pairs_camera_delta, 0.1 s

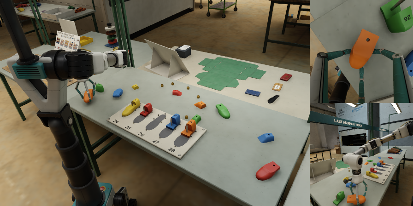R -479 -42 1758, 10 82 57, 99 -3 -13, 73, tips 0 -44 199, 36 22 199, -37 22 199. Base. Camera 954, -10 -82 -57

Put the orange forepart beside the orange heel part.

position x=+51 y=-21 z=-66 rotation rx=+0.3 ry=+2.8 rz=+2.0 grip=-15 thumb thumb_x=+0 thumb_y=+12 thumb_z=-2 index index_x=-12 index_y=-9 index_z=-2 middle middle_x=+12 middle_y=-11 middle_z=-2 | base forward=+0 left=+0 turn_left=+0.0
